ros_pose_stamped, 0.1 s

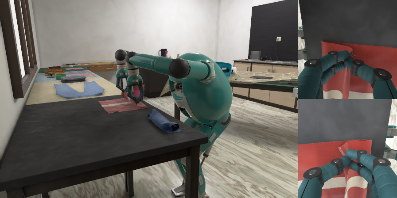R 477 -114 897, -5 -1 -100, -100 -2 5, 0, tips 0 -3 141, 12 5 144, -12 6 145. L 482 139 888, -7 0 -100, 100 4 -7, 0, tips 0 3 141, 12 -5 144, -12 -9 145. Base. Camera 889 1279 1188, -38 -90 -24, -92 39 -2
right_pose: {position: {x: 0.4770, y: -0.1141, z: 0.8969}, orientation: {x: 0.715, y: -0.699, z: -0.015, w: 0.022}}
right_gripper: {position: 0.0000}
right_thumb: {thumb_x: 0.0000, thumb_y: -0.0026, thumb_z: 0.1411}
right_index: {index_x: 0.0115, index_y: 0.0053, index_z: 0.1442}
right_middle: {middle_x: -0.0115, middle_y: 0.0062, middle_z: 0.1448}
left_pose: {position: {x: 0.4823, y: 0.1385, z: 0.8883}, orientation: {x: -0.694, y: -0.719, z: 0.024, w: 0.026}}
left_gripper: {position: 0.0000}
left_thumb: {thumb_x: 0.0000, thumb_y: 0.0026, thumb_z: 0.1407}
left_index: {index_x: 0.0115, index_y: -0.0047, index_z: 0.1439}
left_middle: {middle_x: -0.0115, middle_y: -0.0094, middle_z: 0.1450}
base: {forward: 0.0000, left: 0.0000, turn_left: 0.000}

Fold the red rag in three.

right_pose: {position: {x: 0.4906, y: -0.1149, z: 0.8864}, orientation: {x: 0.714, y: -0.699, z: -0.021, w: 0.027}}
right_thumb: {thumb_x: 0.0000, thumb_y: 0.0194, thumb_z: 0.1260}
right_index: {index_x: 0.0115, index_y: -0.0148, index_z: 0.1327}
right_middle: {middle_x: -0.0115, middle_y: -0.0149, middle_z: 0.1332}
left_pose: {position: {x: 0.4891, y: 0.1389, z: 0.8845}, orientation: {x: -0.694, y: -0.719, z: 0.024, w: 0.024}}
left_thumb: {thumb_x: 0.0000, thumb_y: 0.0006, thumb_z: 0.1377}
left_index: {index_x: 0.0115, index_y: -0.0042, index_z: 0.1414}
left_middle: {middle_x: -0.0115, middle_y: -0.0039, middle_z: 0.1415}
base: {forward: 0.0002, left: 0.0001, turn_left: 0.000}
